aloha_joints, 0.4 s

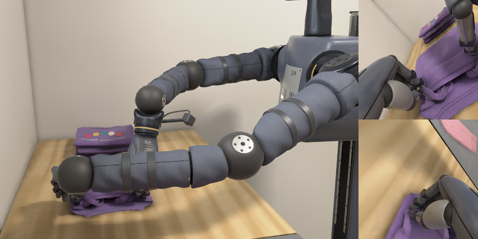R joints 86 -10 -92 61 84 -63 -28, 541 183 828, 25 -27 -93, -5 96 -29, 0, tips 16 39 125, 22 53 126, 4 47 125, -13 47 122, -27 49 110. L joints 64 26 -41 35 113 -77 -88, 692 199 829, 16 -45 -88, -18 86 -47, 0, tips 15 -45 123, 23 -54 127, 4 -45 124, -13 -47 122, -27 -49 109. Torso joints 588. Base. Camera 527 1116 1226, -8 -97 -23, -100 9 -2
[1.115, 0.458, -0.724, 0.613, 1.966, -1.347, -1.541, 0.00, 0.015, -0.045, 0.123, 0.023, -0.054, 0.127, 0.004, -0.045, 0.124, -0.013, -0.047, 0.122, -0.027, -0.049, 0.109, 1.494, -0.170, -1.609, 1.059, 1.475, -1.101, -0.486, 0.00, 0.016, 0.039, 0.125, 0.022, 0.053, 0.126, 0.004, 0.047, 0.125, -0.013, 0.047, 0.122, -0.027, 0.049, 0.110, 0.588, 0.000, 0.000, 0.000]

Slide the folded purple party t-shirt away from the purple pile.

[1.182, 0.481, -0.887, 0.721, 1.842, -1.295, -1.395, 0.01, 0.020, -0.071, 0.108, 0.019, -0.032, 0.116, 0.005, -0.039, 0.120, -0.013, -0.047, 0.122, -0.028, -0.050, 0.109, 1.446, -0.086, -1.563, 1.134, 1.483, -1.011, -0.493, 0.00, 0.017, 0.058, 0.118, 0.021, 0.042, 0.122, 0.005, 0.043, 0.123, -0.013, 0.047, 0.122, -0.027, 0.049, 0.110, 0.587, 0.000, 0.000, 0.000]
